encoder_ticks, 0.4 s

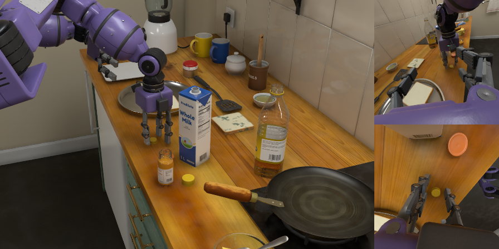R joints 126 1 143 109 92 56 -139, 489 -323 29, 0 0 -100, -85 53 0, 45. L joints 90 35 -69 59 -26 64 -93, 617 -157 192, -30 -91 -27, -95 31 0, 104. Torso joints 480. Camera -584 -923 763, 79 36 -49, 42 -91 0
3486,2059,3671,3293,3099,2685,463,45,3072,2446,1264,2716,1758,2779,995,104,480

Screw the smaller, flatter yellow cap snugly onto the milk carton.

3467,2048,3661,3287,3115,2698,464,6,3071,2445,1264,2713,1758,2780,993,104,481
